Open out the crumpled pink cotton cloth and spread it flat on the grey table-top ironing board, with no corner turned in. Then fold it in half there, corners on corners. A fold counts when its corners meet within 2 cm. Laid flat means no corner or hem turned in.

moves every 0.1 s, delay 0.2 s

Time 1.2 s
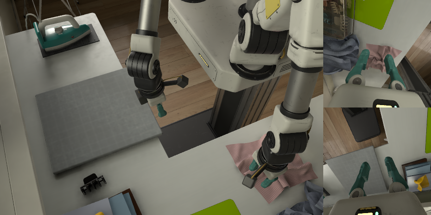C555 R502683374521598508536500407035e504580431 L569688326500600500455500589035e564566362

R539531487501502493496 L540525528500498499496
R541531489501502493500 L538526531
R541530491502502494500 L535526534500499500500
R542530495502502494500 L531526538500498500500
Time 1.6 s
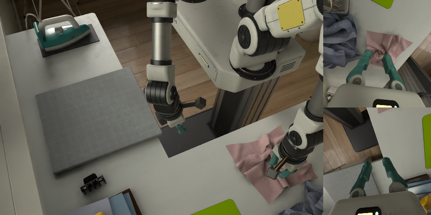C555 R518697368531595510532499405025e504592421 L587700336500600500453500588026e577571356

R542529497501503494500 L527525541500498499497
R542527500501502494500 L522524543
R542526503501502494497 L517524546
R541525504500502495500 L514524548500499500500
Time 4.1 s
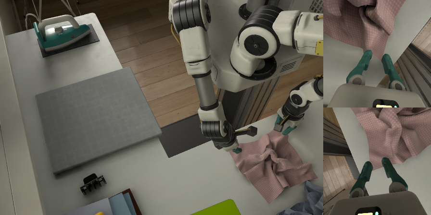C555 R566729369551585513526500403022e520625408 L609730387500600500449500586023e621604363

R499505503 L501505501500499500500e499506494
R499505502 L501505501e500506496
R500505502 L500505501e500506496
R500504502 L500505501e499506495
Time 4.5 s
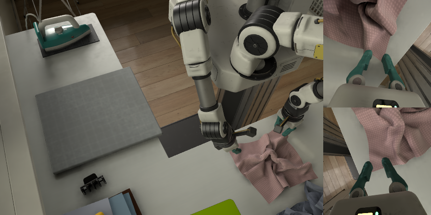C555 R566731369551585514526500403022e520627408 L610732387500600500449500586023e620607360

R499504502 L500505501e498508494
R499505501 L499504500e497507493
R499505501 L499504500e498506494
R499504501 L499504501e497507493
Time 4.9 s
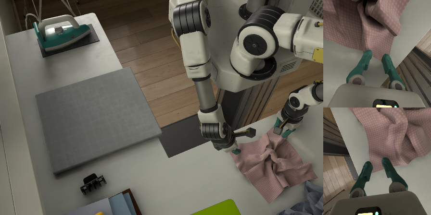C555 R566734370551585513526500403022e520628408 L610735387500600500448500586023e620611359

R499504501 L500504501e496508492
R500505501 L500504500e496508493
R500505500 L499505500e497506493
R499504500 L499505501e497506493
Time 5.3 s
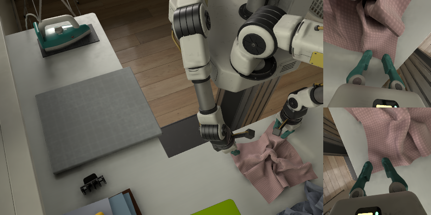C555 R566736370551585513526500403022e520631409 L610737387500600500448500586023e619614356

R499499501 L499499501e500499500
hold
hold
hold
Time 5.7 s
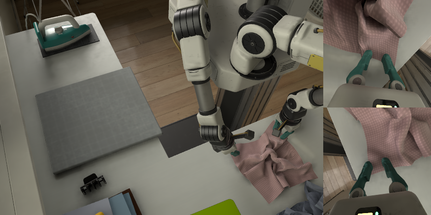C555 R566737370551585513526500403022e521632409 L610738387500600500448500586023e618615354

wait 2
R499501501500500499500 L500500501501501500500
R499502500500500499490 L500501501501501500490e496505495
R500502500500500500490 L500502499500500500490e496505494
R500502499500501500490 L500502498500500500490e498503497
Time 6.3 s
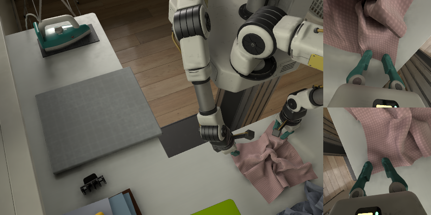C555 R566737370551585513526500403022e520632409 L610738387500600500449500586023e618615354

R500503498 L501502498500500500491
R500503498500500500500 L501501498
R501502498500500500494 L501501497
R501502498500500500494 L501502497500500500494
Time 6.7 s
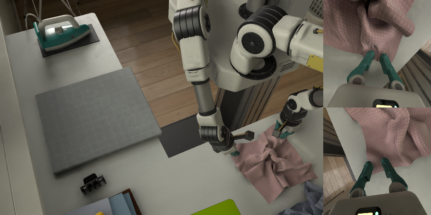C555 R566737369552584513525500403013e521633409 L610738386500600500449500586013e617616353

R501502498500500500494 L501501498
R500502498 L501501498500500500495
R500502499 L501501498
R500501499 L501500498
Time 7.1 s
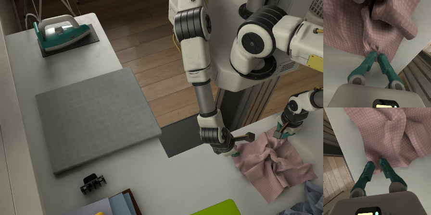C555 R567737368552584513525500403008e522634409 L611738385500600500449500586003e617615353

L500500499
R499499499 L500498499
R497494497 L498493496500501501500
R494487494499501500500 L495487491501501502500
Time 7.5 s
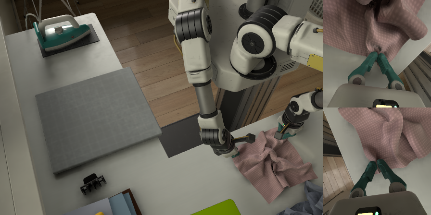C555 R567737367552584513525500403002e522635409 L612738384500600500449500586000e617615353

R489478489499502500500 L492478486502502502500
R484471484498503500500 L489471480502503503500
R480465482498504500500 L486465475502505504500
R477462481498506501500 L485462472502507504500
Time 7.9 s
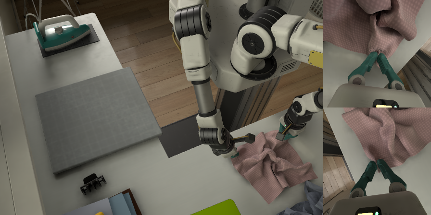C555 R565732364552585512524499403002e520630408 L610733381498600502451497587000e615608352

R475462482499507502500 L483462470503509504500
R474462483499508504500 L482462468503510503500
R473464485499509505500 L483463469503511502500
R472463486499509505500 L483463469503511502500e487470527
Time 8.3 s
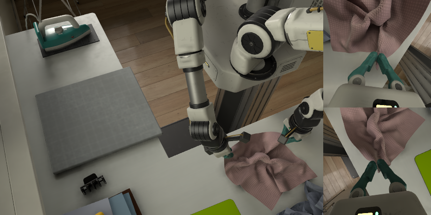C555 R555717356551586505515497401002e516619409 L604717368493600506460491591000e607588357

R471463488499510505500 L482463470503512502500e481474519
R469464489499510506500 L479463470502512502500e475477512
R466464492499510506500 L475463471502512502500e469478507
R465466496499510506500 L472465474501513502500e465481506
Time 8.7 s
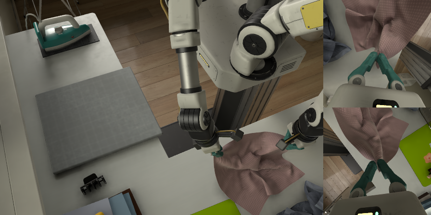C555 R543701349545589497502496400002e513606412 L597702355492599512475486596000e599574367

R462466500499511506500 L467465478500513501500e464482509
R459466504500511507500 L463466481499513501500
R458469509500511507500 L461468486498512500500
R459472512500510506500 L460471490498512500500
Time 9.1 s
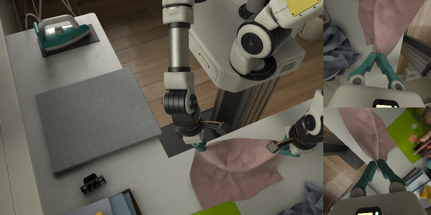C555 R528686347535593489486493401002e511594418 L585686343494599515493485599000e584565371

R458473515500510506500 L457472493497512500500
R456474517500510507500 L455473495497512500500
R457475519500510506500 L456474497497511500500
R458475519501509506500 L456475497496511500500
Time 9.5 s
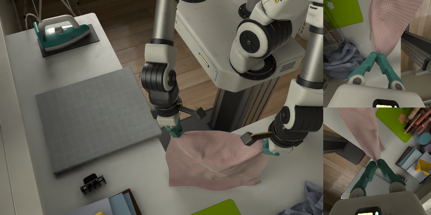C555 R510674351524596484472491405002e510583426 L568673338498599513511488599000e571559379

R462478517501508506500 L460477497496510500500
R467481514500508505500 L466480497497509500500
R476485511500506504500 L474484497498507501500
R483489508501504503500 L482489499499505501500
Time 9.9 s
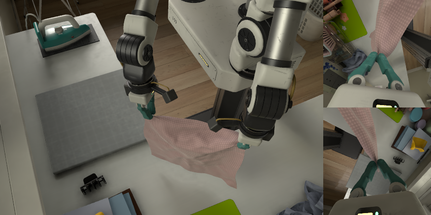C555 R492663358513597481459488409002e509576433 L550663337502600508527492596000e561557389

R492494505 L490494500
hold
R500499502
hold
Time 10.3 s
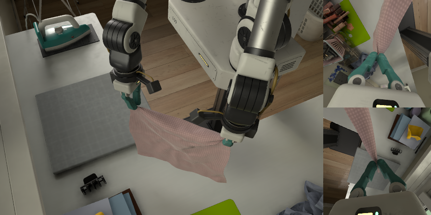C555 R484659361508598481454487412002e508574436 L541658336502600506534494594000e559557391

hold
R501499501
L501499502
L502499503
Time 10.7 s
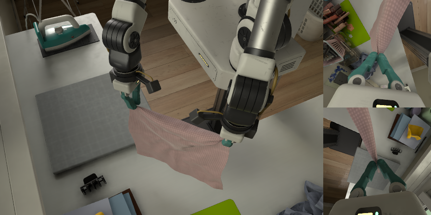C555 R484659361508598481454487412002e508573436 L541658335502600506534494594000e559557391

hold
hold
hold
hold
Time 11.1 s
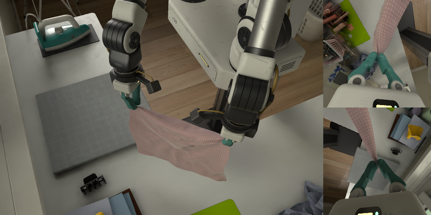C555 R484659361508598481454487412002e508574436 L542658336502600506534494594000e559557392

hold
hold
hold
hold
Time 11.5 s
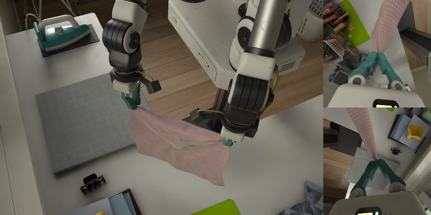C555 R484659361508598481454487412002e508574436 L542658336502600506534494594000e559557392

hold
hold
hold
hold
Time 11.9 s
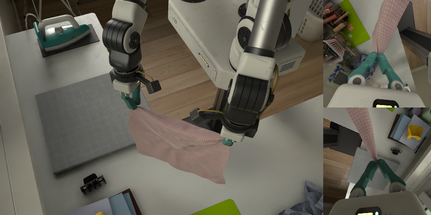C555 R484659361508598481454487412002e508574436 L542658336502600506534494594000e559557392

hold
R495499508500502500500 L493498504499502500500
R490499515500504501500 L484498508499505500500
R483498524501506501500 L473498514499507501500
R476497531502508501500 L464498518499509502500
R471497537503510501500 L457498521499511502500
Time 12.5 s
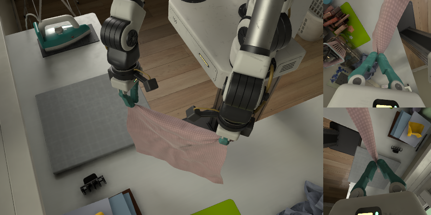C555 R482659364507598481452487413002e508572437 L538658337502600505537495593000e559557393

R469498540503511501500 L452498522498513502500
R469497541503511501500 L451497523498513502500
R468497542503511501500 L450498524499513502500
R468497542504511502500 L450498523499513503500e503504464
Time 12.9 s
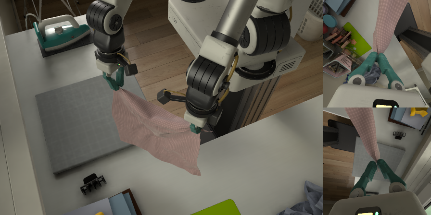C555 R470658378503599484440489420002e507569444 L520658345501600502551498586000e558558393

R468497541504511502495 L449498523499513503500
R474498533503509501500 L459497519499511503500
R487499517 L479499510
hold
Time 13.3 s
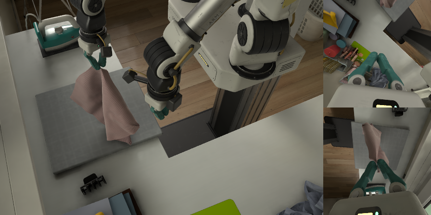C555 R455657396499599488428491431002e506566449 L499657354499600501567500575000e558559380

hold
R502499501 L502499501500500500500
hold
L500499501
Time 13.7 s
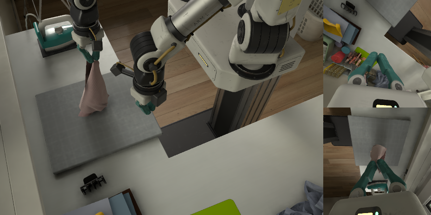C555 R452657400498599489426492434001e505566450 L493657357497600500570502571000e557560376

hold
hold
hold
hold
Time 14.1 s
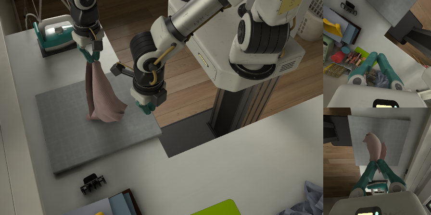C555 R452657400498599489426492433001e505566450 L493657357498600500570501571000e557560375

hold
R500499501
hold
hold
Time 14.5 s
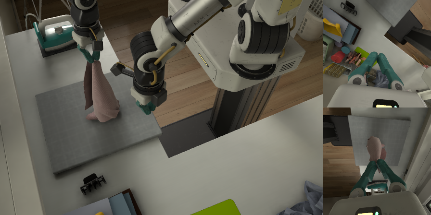C555 R452657400498599489426492433001e505566450 L493657357498600500570501571000e557560375

hold
hold
hold
hold
